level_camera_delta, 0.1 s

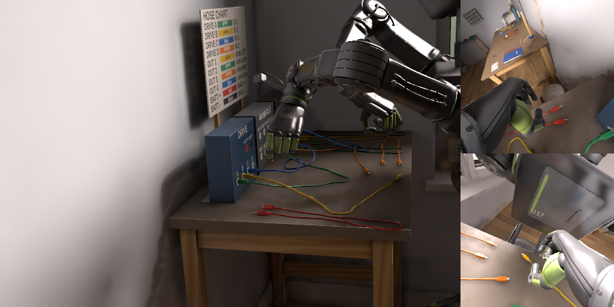R 391 373 1495, 8 98 19, 93 0 -37, 13, tips 17 27 107, 17 67 108, 6 43 74, -10 40 66, -21 39 60. L 75 366 1291, -22 97 8, 31 0 95, 9, tips 17 -30 107, 18 -64 108, 6 -43 74, -10 -40 66, -21 -40 60. Base. Camera 504, -2 26 97, 100 7 0

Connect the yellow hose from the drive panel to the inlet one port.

R511520473498515501500t500499500i499500500m500500500r500500500l500500500 L500500500500500500501t500500500i500500500m500500500r500500500l500500500 B500500500
